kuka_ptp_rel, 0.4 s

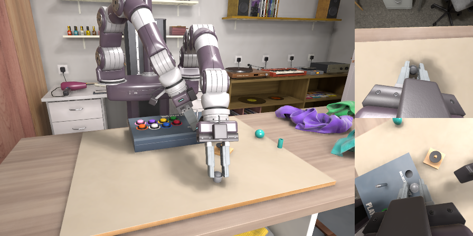R joints -21 19 42 77 44 33 -90, 478 60 76, 11 44 -89, 97 -24 0, 28. L joints -13 64 8 47 0 34 0, 707 36 40, 44 -10 -89, -23 -97 0, 24. Torso joints 682. Base. Camera 1133 -192 353, -90 26 -34, 28 96 0

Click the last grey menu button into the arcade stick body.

R: PTP_REL {A1 -0.17, A2 -0.79, A3 -1.32, A4 0.47, A5 -1.72, A6 1.11, A7 2.23}
L: GRIP(0.2)
